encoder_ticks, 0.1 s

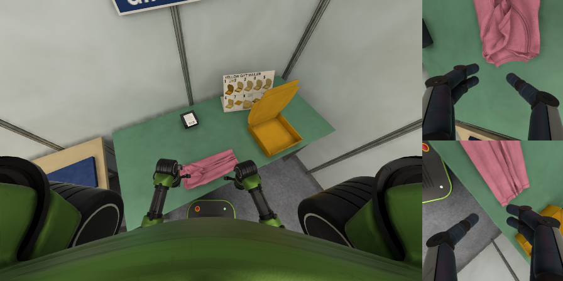R joints -20 -28 123 6 -108 24, 302 -152 160, 43 -1 -90, 90 -4 43, 45, tips 0 -32 146, 12 30 146, -12 30 146. L joints -8 -28 123 4 -110 11, 312 188 161, 42 0 -91, -90 -5 -42, 44, tips 0 31 145, 12 -30 146, -12 -30 147. Torso joints 806. Base. Head 0 62. Camera 95 -1 993, 47 0 -88, 0 -100 0
1821,1730,3447,2119,814,2317,45,0,-32,146,12,30,146,-12,30,146,1954,1732,3450,2095,798,2177,44,0,31,145,12,-30,146,-12,-30,147,806,0,0,2048,2048,2753

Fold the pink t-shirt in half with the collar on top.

1864,1754,3424,2140,803,2334,43,0,-31,146,12,30,146,-12,29,146,1959,1773,3422,2152,780,2257,42,0,31,145,12,-30,146,-12,-30,147,806,0,0,2048,2048,2753
